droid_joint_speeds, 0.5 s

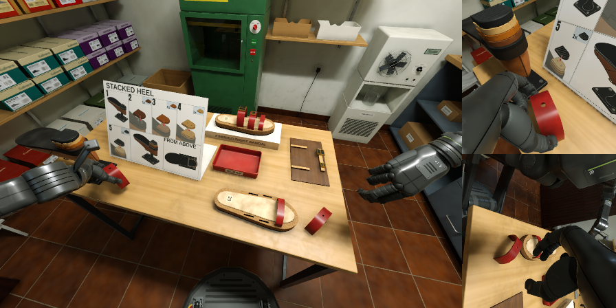R joints 78 91 -73 109 134 -86 -121, 317 -353 176, 33 27 -91, -63 78 0, 39, tips 15 20 125, 24 73 125, 6 74 125, -10 40 66, -21 39 60. L joints 53 88 -71 125 31 -60 118, 429 410 73, 33 -25 -91, -60 -80 0, 47, tips 15 -4 124, 15 -89 124, 7 -45 63, -10 -43 56, -22 -42 51. Torso joints 287. Base. Head 0 46. Camera 92 0 556, 67 0 -75, 0 -100 0

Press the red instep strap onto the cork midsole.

[0.00, 0.00, 0.00, 0.00, 0.00, 0.00, 0.00, 0.60, 0.000, 0.000, 0.000, 0.000, 0.000, 0.000, 0.000, 0.000, 0.000, 0.000, 0.000, 0.000, 0.000, 0.000, 0.000, 0.18, -0.10, 0.20, 0.12, 0.36, -0.22, -0.29, 0.67, 0.000, 0.000, 0.000, 0.000, 0.000, 0.000, 0.000, 0.000, 0.000, 0.000, 0.000, 0.000, 0.000, 0.000, 0.000, 0.000, 0.000, 0.000, 0.000, 0.00, 0.00]
